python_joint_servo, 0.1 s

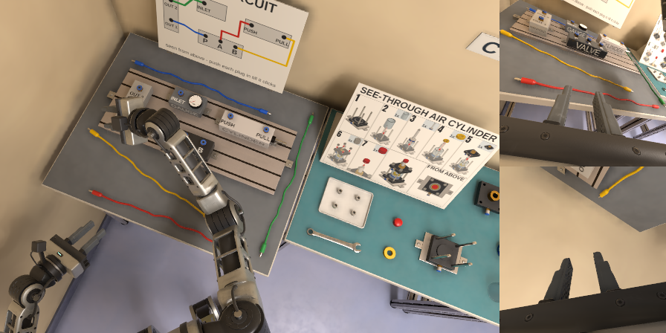R joints 52 14 -14 81 -132 77 -66, 648 -125 241, 62 55 -56, -76 28 -58, 33. L joints 9 29 -25 119 -115 49 -20, 422 30 111, 43 -83 -35, -83 -52 21, 33. Torso joints 461. Base. Camera 133 -216 1182, 25 -19 -95, -43 -90 6
right.servo_j([0.903, 0.242, -0.243, 1.411, -2.302, 1.337, -1.149])
right.gripper.move(0.033)
left.servo_j([0.153, 0.506, -0.439, 2.071, -2.000, 0.847, -0.351])
left.gripper.move(0.033)
torso.move(0.461)
base.move(0.000, 0.000, 0.000)

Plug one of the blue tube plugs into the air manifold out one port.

right.servo_j([0.904, 0.241, -0.243, 1.406, -2.301, 1.335, -1.151])
left.servo_j([0.154, 0.504, -0.441, 2.069, -2.001, 0.848, -0.349])
base.move(0.033, 0.000, 0.005)
